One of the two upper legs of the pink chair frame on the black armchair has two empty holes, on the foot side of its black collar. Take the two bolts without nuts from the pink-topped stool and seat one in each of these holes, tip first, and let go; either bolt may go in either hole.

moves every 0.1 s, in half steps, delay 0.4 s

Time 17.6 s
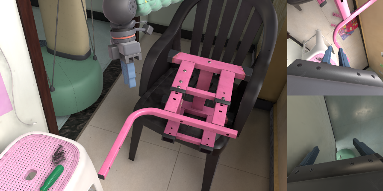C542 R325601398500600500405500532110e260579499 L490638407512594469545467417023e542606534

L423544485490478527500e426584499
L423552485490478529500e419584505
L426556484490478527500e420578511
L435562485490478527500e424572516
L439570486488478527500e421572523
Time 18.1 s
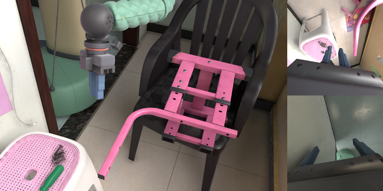C542 R325601398500600500405500532110e260579499 L466648402495592461569475432023e525628533

L449574485488478527500e422568529
L456576486490480527500e423562530
L466574487491482523500
L475566491493486516500
L484556493496492509500
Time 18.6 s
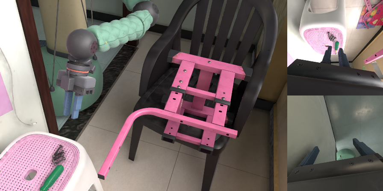C542 R325601398500600500405500532110e260579499 L448666397481584450587490451023e504648539

L493538496497496505500
L500520498
hold
hold
L500500502
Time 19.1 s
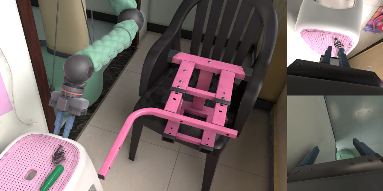C542 R325601398500600500405500532110e260579499 L441682395476579443592500461023e492657545

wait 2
L499510496
L496520491
L496524491
L499524494502500501500
L499522496
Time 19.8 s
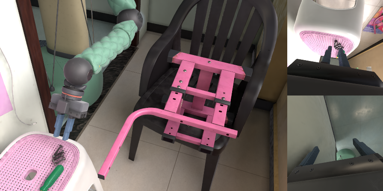C542 R325601398500600500405500532110e260579499 L441684394476579443592500461023e491657545

L499516496
L501514498
L502510500
hold
hold
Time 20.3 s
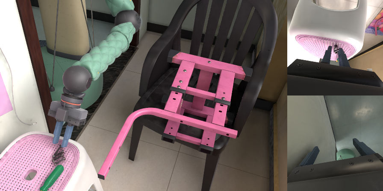C542 R325601398500600500405500532110e260579499 L440690392476579444592501461023e489658544

L502500501500500500477
hold
hold
hold
hold
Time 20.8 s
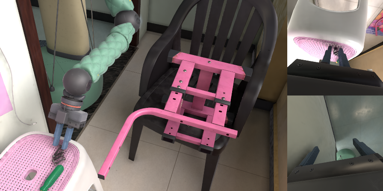C542 R325601398500600500405500532110e260579499 L440692392476579444592501461020e489658544

hold
hold
hold
L500498500
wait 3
L505480503500502498500
L508456506502506491500
L517434510507514484500
L524422513509520479500e550460461
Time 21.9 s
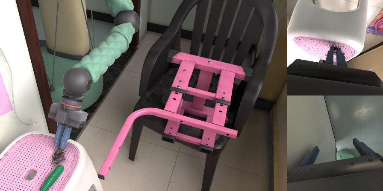C542 R325601398500600500405500532110e260579499 L440691392476579444592501461011e489658544

L537416516511522475500
L547416518510522473500
L556424520511522475500
L563428522511524475500
L571434522510524473500
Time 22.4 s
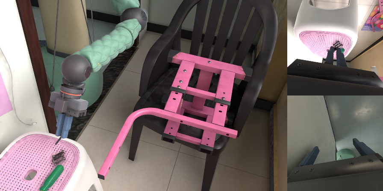C542 R325601398500600500405500532110e260579499 L444676395481585450586490451011e501649537

L577440521512522473500
L581448522512522473500e561430481
L584452523510522473500
L586458523510522473500
L589460522512524473500
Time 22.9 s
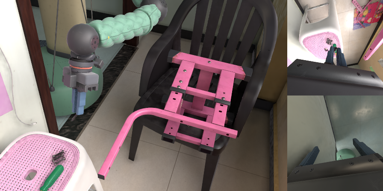C542 R325601398500600500405500532110e260579499 L460656400494592461569475432011e522629531

L590466524512522473500
L594468525510522473500
L594474523511522475500e548424513
L596476523510524473500e544422514
L596482525510524473500e541422517
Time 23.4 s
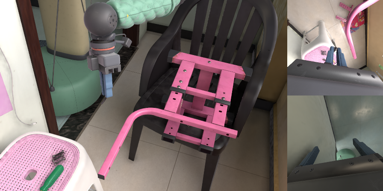C542 R325601398500600500405500532110e260579499 L484643406512595470544468416011e541607532

L596486525510522473500e535428518
L599490526510522471500e530438522
L599492526510522471500e524452525
L601496526510522473500
L600498524510522473500
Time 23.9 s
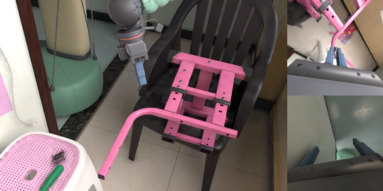C542 R325601398500600500405500532110e260579499 L509636413529592475516469406011e554585539

L600502524510522471500
L600508524512522471500
L596514525510522473500
L598516524510522473500
L596524525510522473500
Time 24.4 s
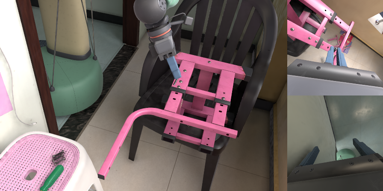C542 R325601398500600500405500532110e260579499 L536635419547584475488478403011e559579551

L589530522508522473500
L581536520507518478500
L565540515505514485500
L542536511502506491500
L522532507
